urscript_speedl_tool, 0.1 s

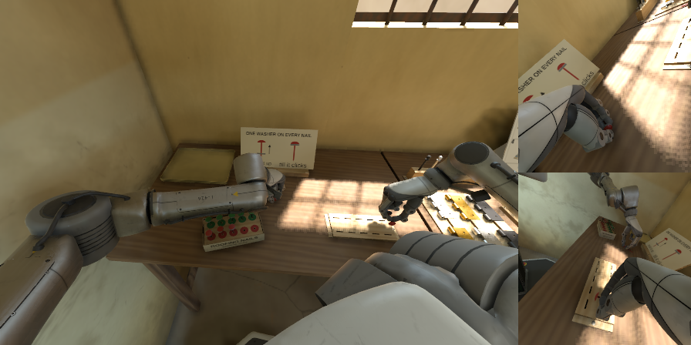R 396 506 331, -6 97 -23, -97 0 24, 0, tips 19 45 122, 20 57 123, 7 48 70, -11 46 61. L 52 540 446, 0 100 0, -59 0 -81, 5, tips 17 -38 133, 25 -61 135, 7 -57 134, -11 -43 69. Base. Head -34 43. Camera 1387, 0 68 73, 100 0 0

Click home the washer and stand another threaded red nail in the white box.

speedl(in_tool([0.005, 0.000, -0.013, -0.16, 0.01, 0.69]), a=5) # right
rq_move(255) # right
set_thumb([0.000, 0.000, 0.000]) # right
set_index([0.000, 0.000, 0.000]) # right
set_middle([0.000, 0.000, 0.000]) # right
set_ring([0.000, 0.000, 0.000]) # right
speedl(in_tool([0.000, 0.000, 0.000, 0.00, 0.00, 0.00]), a=5) # left
rq_move(255) # left
set_thumb([0.001, -0.013, -0.010]) # left
set_index([0.000, 0.000, 0.000]) # left
set_middle([0.000, 0.010, -0.004]) # left
set_ring([0.000, 0.000, 0.000]) # left
set_base([0.000, 0.000, 0.00])
set_head([0.00, 0.00])
